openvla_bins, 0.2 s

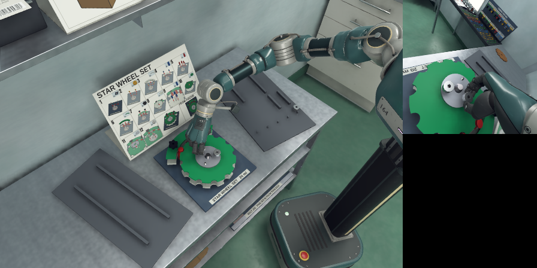R 1 51 1141, -2 59 81, -38 74 -55, 16, tips 14 32 123, 24 64 125, 6 63 124, -10 40 63, -21 39 57. Base. Camera 1812, 1 -59 -80

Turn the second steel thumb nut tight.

129 128 128 128 141 145 4 128 129 127 127 126 127 128 126 128 128 128 127 128 129 127 128 128 128
